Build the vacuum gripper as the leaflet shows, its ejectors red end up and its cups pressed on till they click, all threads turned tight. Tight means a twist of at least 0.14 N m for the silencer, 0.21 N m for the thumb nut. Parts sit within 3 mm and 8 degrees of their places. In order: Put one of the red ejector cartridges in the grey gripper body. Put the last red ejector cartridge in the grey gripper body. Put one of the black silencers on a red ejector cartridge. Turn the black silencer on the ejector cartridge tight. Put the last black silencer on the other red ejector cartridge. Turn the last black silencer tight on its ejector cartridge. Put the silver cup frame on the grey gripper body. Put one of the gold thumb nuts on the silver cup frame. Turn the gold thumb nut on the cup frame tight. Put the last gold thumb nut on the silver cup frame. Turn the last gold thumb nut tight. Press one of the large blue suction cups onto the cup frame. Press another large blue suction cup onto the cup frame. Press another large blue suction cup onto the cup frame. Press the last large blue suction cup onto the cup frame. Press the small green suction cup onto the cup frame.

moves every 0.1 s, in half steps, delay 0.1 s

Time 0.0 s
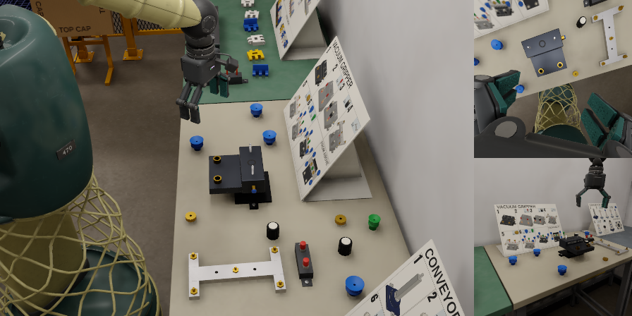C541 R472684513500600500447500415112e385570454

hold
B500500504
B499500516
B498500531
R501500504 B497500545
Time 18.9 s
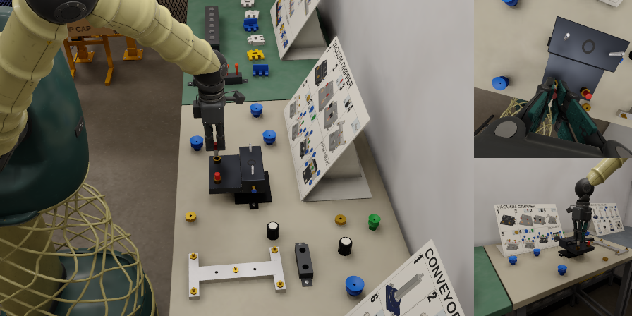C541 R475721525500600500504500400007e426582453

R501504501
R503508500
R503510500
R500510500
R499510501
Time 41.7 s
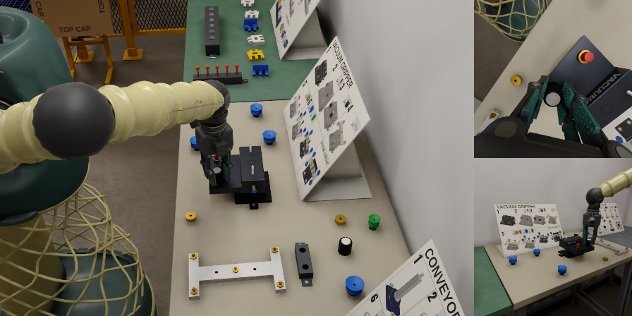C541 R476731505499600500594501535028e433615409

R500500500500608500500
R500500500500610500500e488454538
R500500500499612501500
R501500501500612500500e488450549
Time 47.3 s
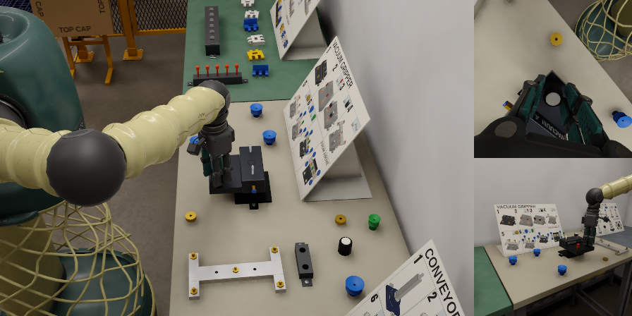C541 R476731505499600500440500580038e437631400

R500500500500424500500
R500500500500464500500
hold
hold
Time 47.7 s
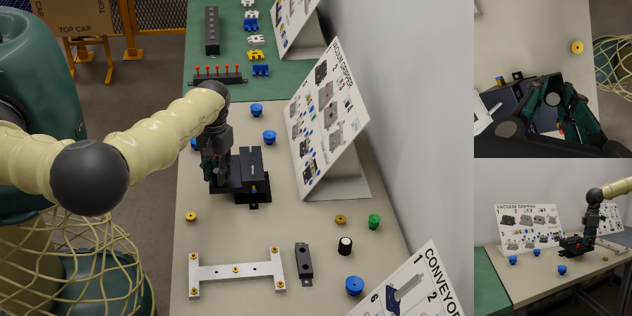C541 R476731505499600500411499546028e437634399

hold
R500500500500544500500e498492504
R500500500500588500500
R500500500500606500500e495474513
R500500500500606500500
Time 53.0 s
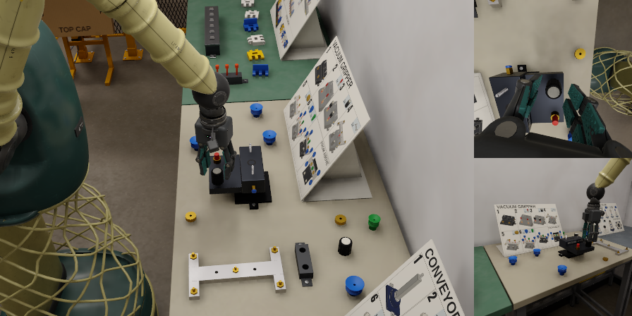C541 R478723504500600500403500525052e413570469

R573476458499418501500
R583488451501412501500
R586498451500410500500e547570392
R584506453500410500500e549576403
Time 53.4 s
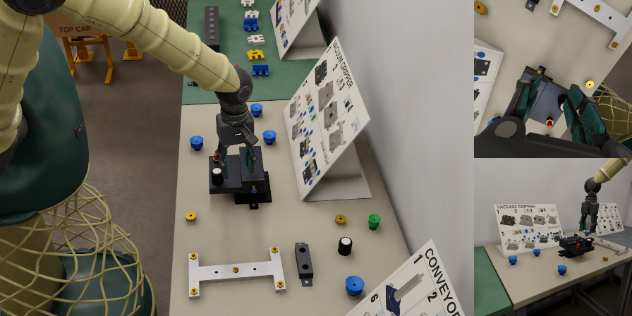C541 R492717496499600500405499468052e418578447

R584512453500410500500e549578414
R584516453500410497500e547580424
R583520454500412497500e544582435
R584522456499410499500e543582447
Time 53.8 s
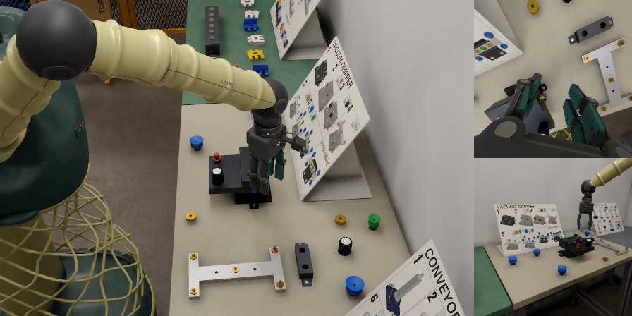C541 R510719485499600500446499416052e428595427

R583522457499410499500e543580455
R583524457501410499500e541578462
R581526455501410499500e539578472
R581528455500410497500e539576480
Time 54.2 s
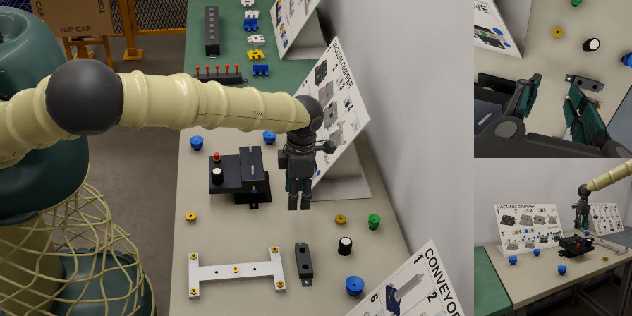C541 R525723476499600500502500400052e438613416

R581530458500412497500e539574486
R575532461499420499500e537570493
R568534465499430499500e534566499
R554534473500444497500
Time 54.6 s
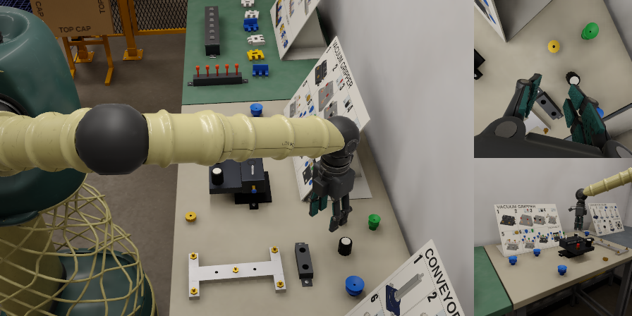C541 R545731464498600500568501426052e446629413

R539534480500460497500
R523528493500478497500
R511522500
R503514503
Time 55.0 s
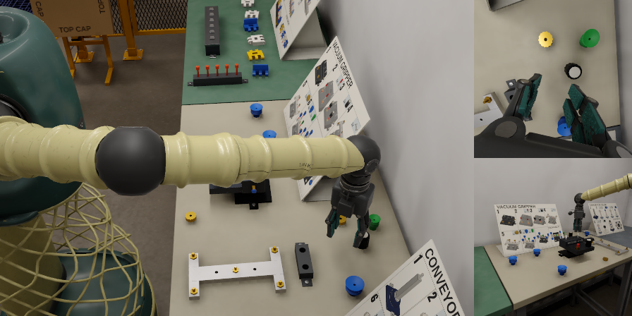C541 R554738459499600500587501451052e451639413

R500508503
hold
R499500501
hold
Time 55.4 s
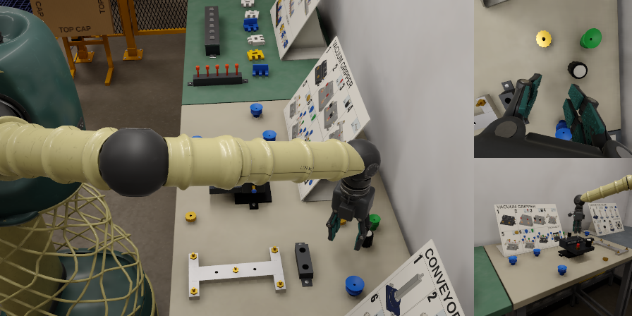C541 R554740459499600500587501451052e452640414

hold
hold
R501496501
R501490501500498500500
R507478505500484500500
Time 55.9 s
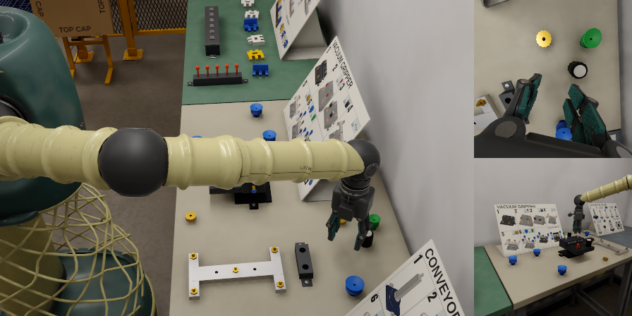C541 R554740459499600500587501451052e451640414

R514470509500468500500
R536472519499456501500e519514523
R553482525499452501500e531528537
R554504526500460500500
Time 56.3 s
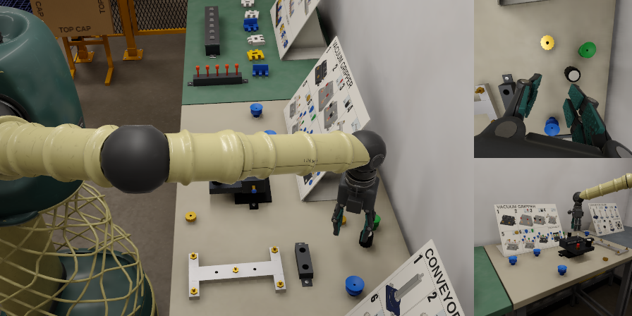C541 R558734461499600500595501470052e453640416

R542522522500470500500
R525526512499484499500
R511524506
R503516503
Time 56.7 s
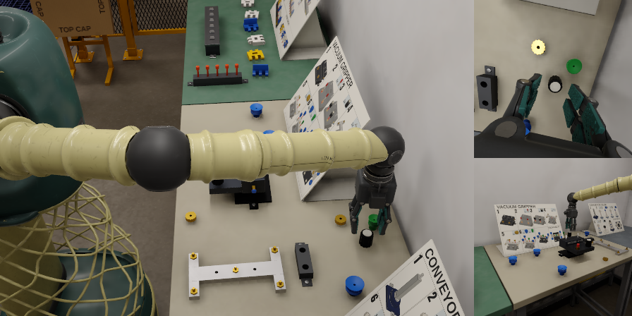C541 R567737465498600499600501493052e460647424

R501508501
R501502501
hold
R499500501
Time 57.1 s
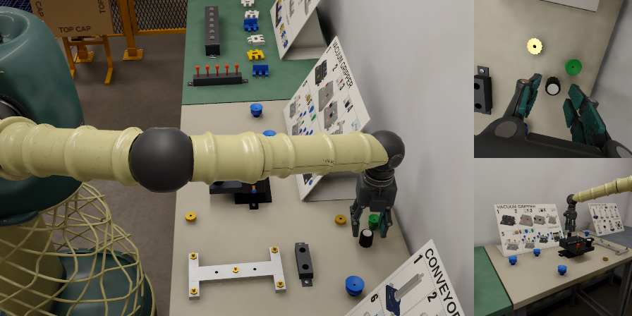C541 R568740465499600499600501493052e461648425

hold
hold
hold
R500518500
R500538500
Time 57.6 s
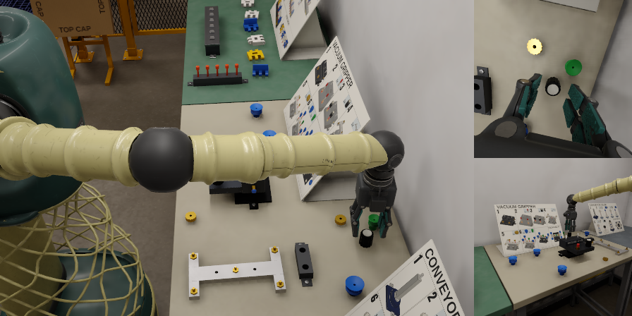C541 R568740465499600499600501493052e461648424

R499542501
R500530500e503522494
R497514500e502516493
Re499504496
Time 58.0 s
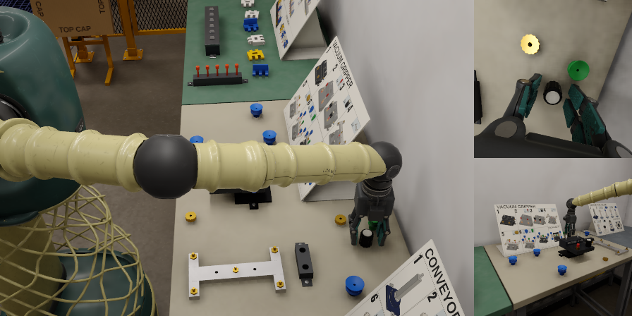C541 R568748465499600499600501493052e462652425

hold
R501498501500500500460
R501498501500500500460
R500500500500500500460
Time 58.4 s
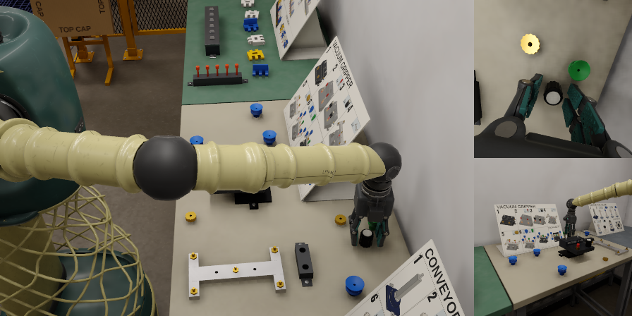C541 R568748465499600499600501493040e462653424

R499500501500500500471
hold
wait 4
R500490500
R497478503500496500500
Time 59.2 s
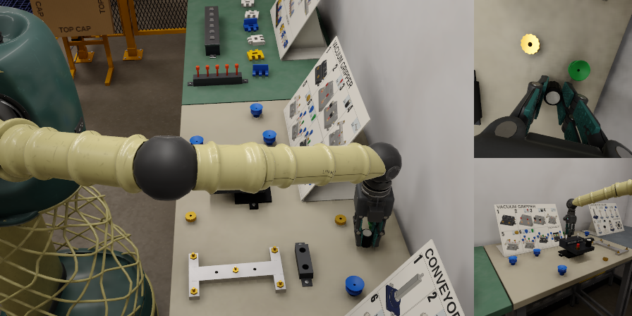C541 R568748465499600499600501493028e462653424

R484460509501476499500
R465446521500452500500
R439438537500428500500
R416436553500412500500e461456457
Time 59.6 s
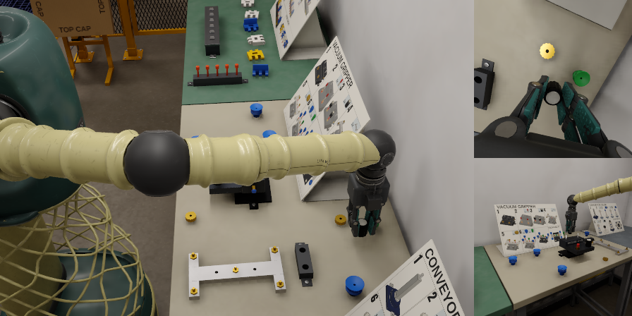C541 R563739468500600499598500517028e459647422

R401440561500404503500e460468453
R397446562500402503500e464472460
R397454565500402503500e466474466
R395454569500402503500e471478472
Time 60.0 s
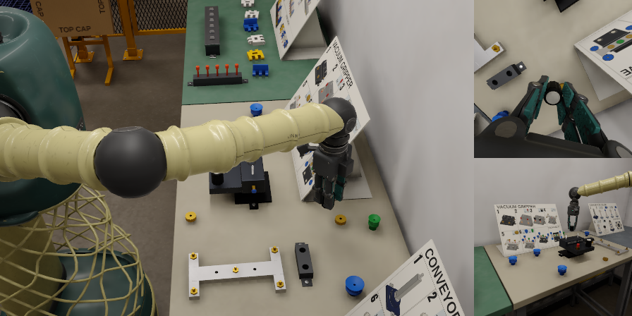C541 R542727481501600499563500577028e450639413

R392458569500402503500e476482476
R394460570500402503500e478484482
R394464570500402503500e485490487
R394468570500400503500e490492493
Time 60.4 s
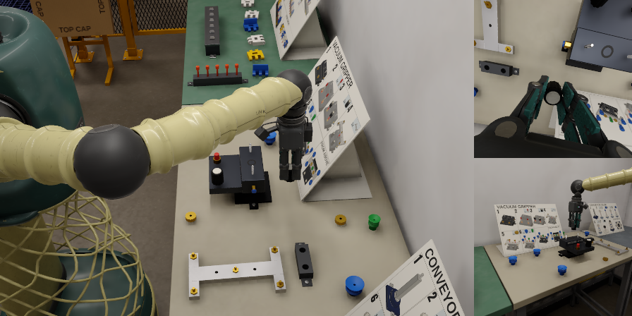C541 R520718496501600499496501600028e444634407

R391472570500400503500e494494497
R388478570500404503500e500496503
R389486572500412503500e505496509
R392496569500422503500e511498515
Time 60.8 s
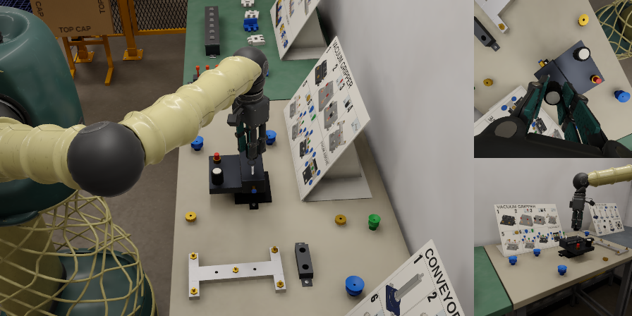C541 R499713509501600499437501577028e443632406

R404510561500440503500e515502519
R421522550500456503500e518506519
R448530535501476504500
R474530519
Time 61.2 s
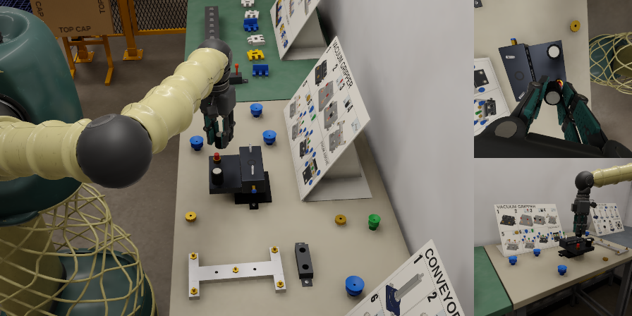C541 R478715523500600499408501538028e445632410

R490522507501500501500
R499512501
R500504500
hold
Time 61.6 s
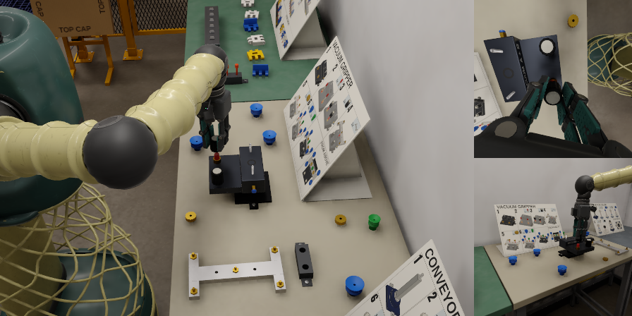C541 R476719525499600500407499538028e447633412

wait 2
R499502501
R499504501
R500508503
R500510503
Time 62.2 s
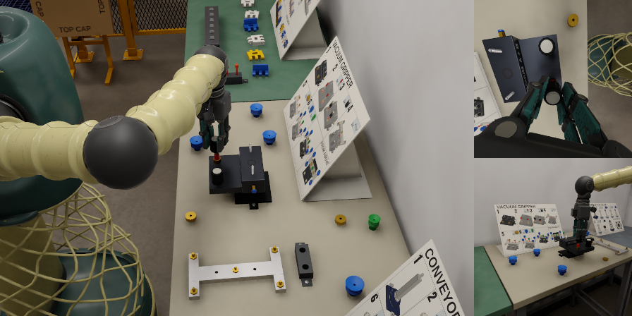C541 R476719525499600500407499538028e447633412

R499510501
R500508500
R500508500
R500510500
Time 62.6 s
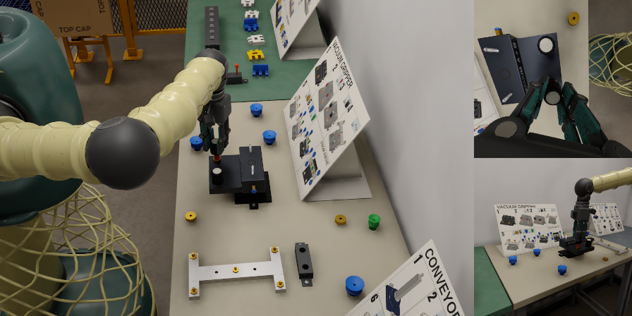C541 R476722525499600500407499538028e448634412

R500510500
R499510501
R499510501
R500510500
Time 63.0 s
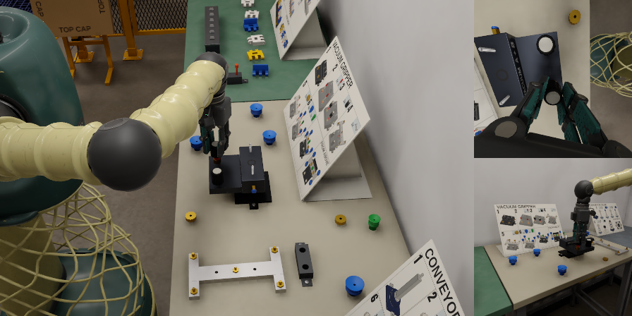C541 R475724525499600500407499538028e448635412

R500510500e504512499
R500510500
R500510500
R500510503
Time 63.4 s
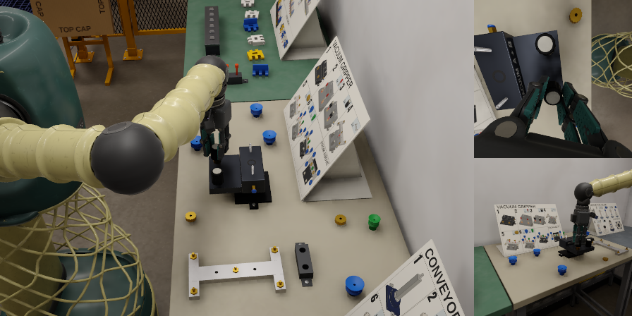C541 R476726525499600500407499538028e449637412

R499510501
R500510500
R500500500
hold
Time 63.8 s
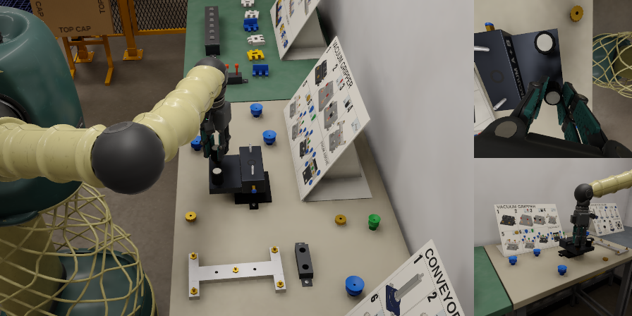C541 R475727525500600500407500538028e450637413

hold
hold
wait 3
R499500499
hold
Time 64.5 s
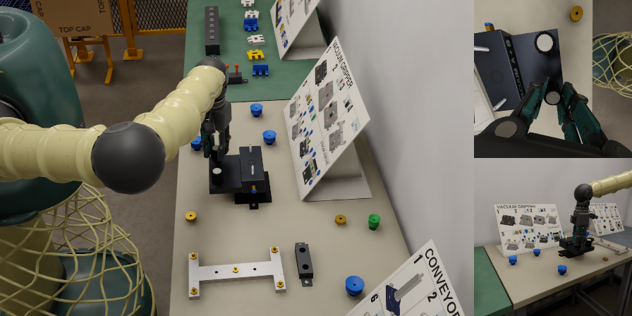C541 R475727525499600500407499538028e450637413

R500502500
R501502501
hold
R500498503
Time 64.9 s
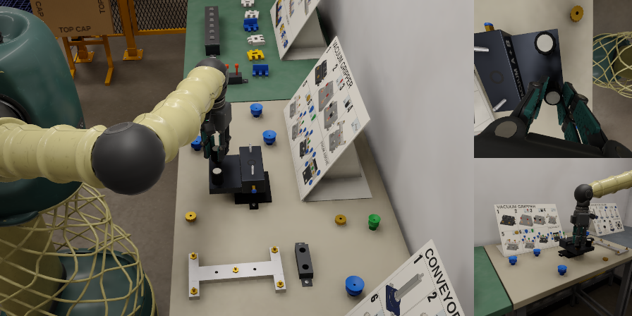C541 R476728525499600500407499538028e450637413

R497498503
R497500500
R499500499
R499502499
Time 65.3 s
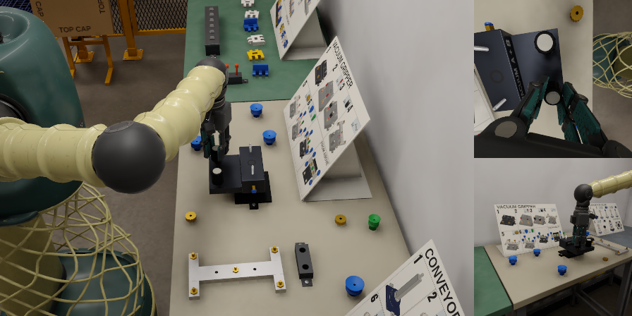C541 R475728525500600499407500538028e450637413

R500506500
R500510500
R500510500
R499508501
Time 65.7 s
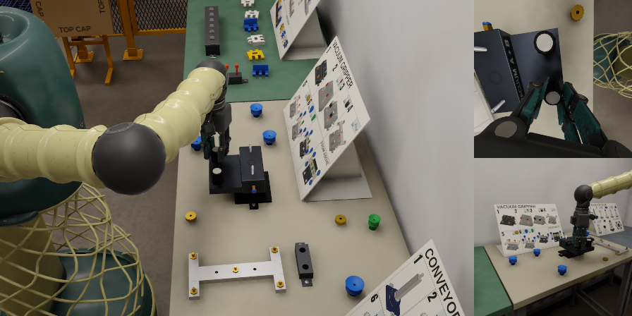C541 R476729525499600500407499538028e450637413

hold
hold
R499508501500542500500e500496503
R499508501500584500500e498486507
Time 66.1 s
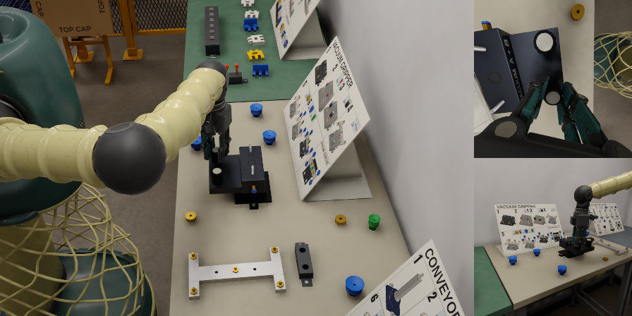C541 R476729525499600500407500538028e450637413

R499508501500602500500e497478511
R500508500500604500500e495474513
R500508500500606500500e495472513
R500508500500608500500e494472514
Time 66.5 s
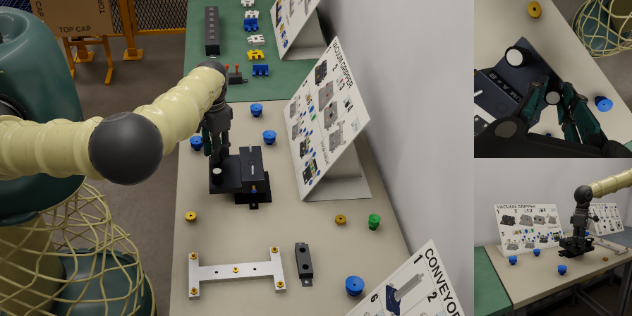C541 R476729525500600500452500588028e449633415

R500508500500608500500e494470517
R499508501500610500500e494468517
R499508501500610500500e494468517
R500508500500610500500e491466519
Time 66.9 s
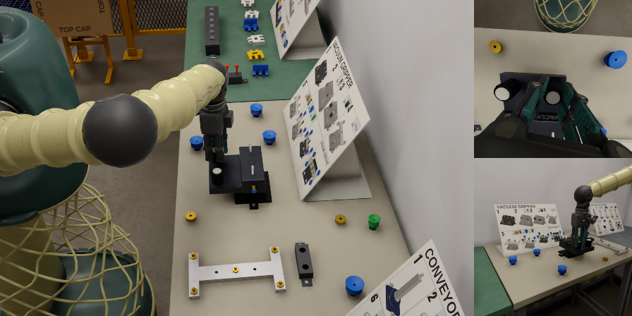C541 R476729525500600500529501596028e447626418

R500508500500608500500e491464522
R500508500500608500500e491462522
R500508500500610500500e490460525
R500508500500610500500e489458529
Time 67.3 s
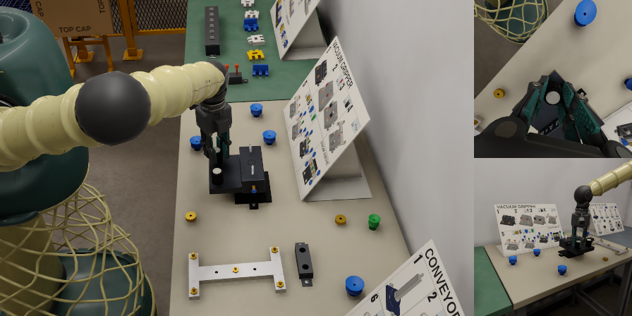C541 R476729525500600500589501545028e445618422

R500508500500610500500e486458532
R500508500500608500500e484456536
R500508500500608500500e484454539
R500508500500612500500e484450545
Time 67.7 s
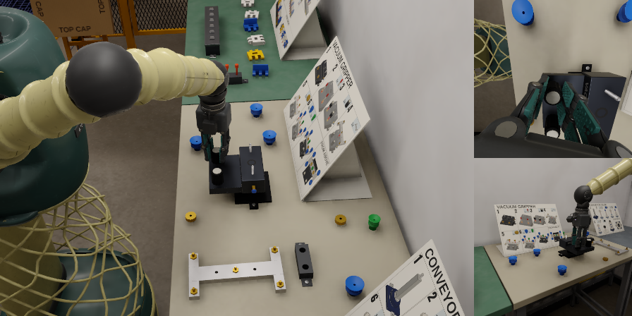C541 R476729525500600500594500467028e442609429

R499508501500614500500e481448550
R497508500500614500500e478446556
R499508499500614500500e475446561
R499508499500614500500e473446568
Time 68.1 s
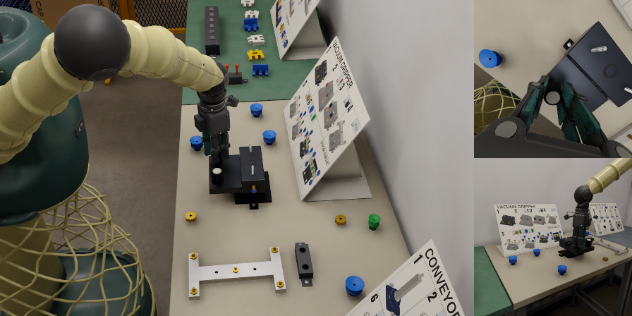C541 R476729525500600500539500408028e437597439

R497508500500616500500e471446575
R497508500500616500500e470446582
R497508500500614500500e469450588
R497508500500614500500e468454592
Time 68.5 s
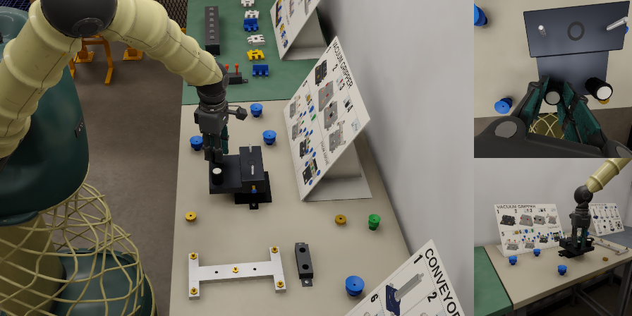C541 R476729525500600500457500410028e431586454

R499508499500614500500e466458596
R499508499500616500500e466464599
R497508500499616501500e466470599
R497508500499614501500e467476601
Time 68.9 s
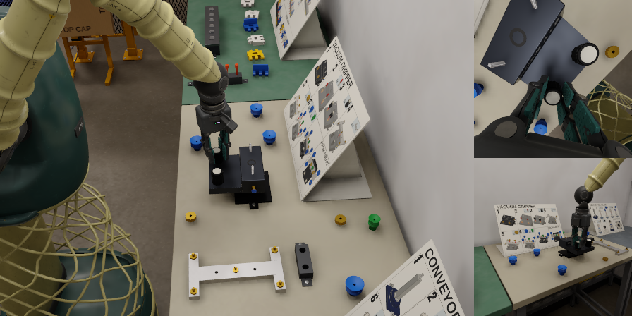C541 R476729525500600501404500472028e424577472

R499506499499606501500e471484592
R499506499499568501500
R499506499499526501500
hold
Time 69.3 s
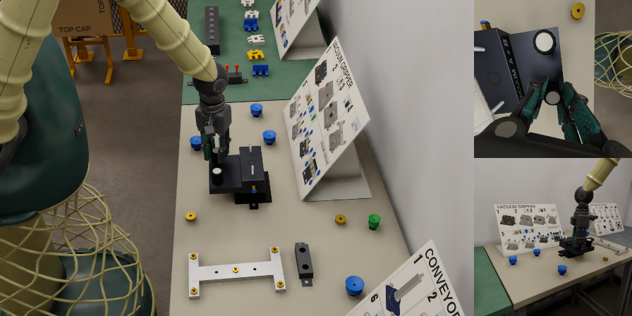C541 R476729525500600501409500541028e417573488

hold
R500500500500500500500
hold
hold
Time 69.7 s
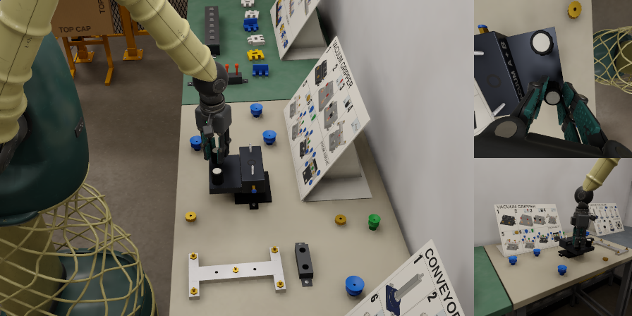C541 R476729525500600501410500543028e417572489

hold
R500500500500500500510
hold
hold
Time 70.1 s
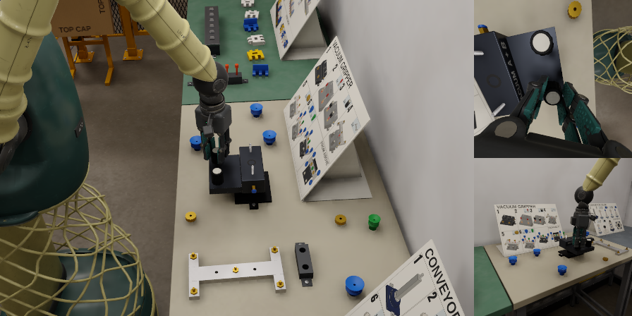C541 R476729525500600501410500543035e417572489

hold
R500502500499482501500
R500504500499440501500
R499506501500404500500e531520428
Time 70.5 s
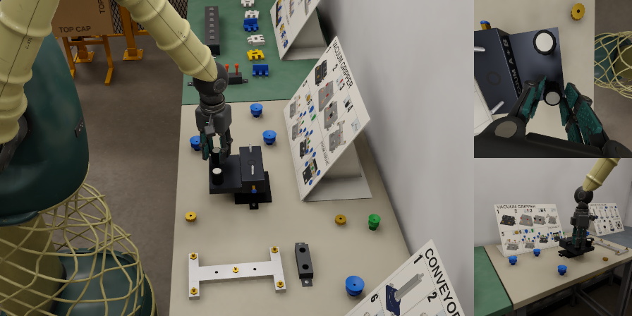C541 R476729525500600500405500533038e417573488

R499504501500388500500
R500502500500386500500e538530408
R500500500500388500500e540536404
R500500500500388500500
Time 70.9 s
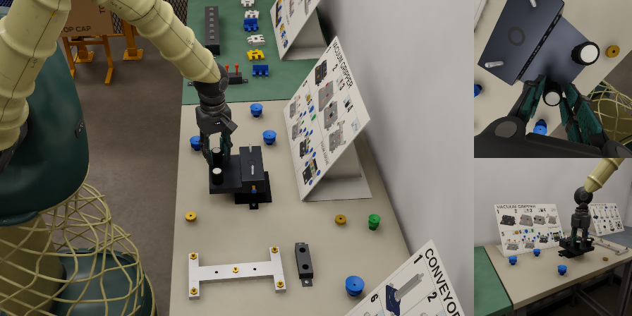C541 R476730525500600500412500453038e424578472

R500500500500388500500e536546412
R500500500500388500500
R500502500500388500500e535554419
R500502500500388500500
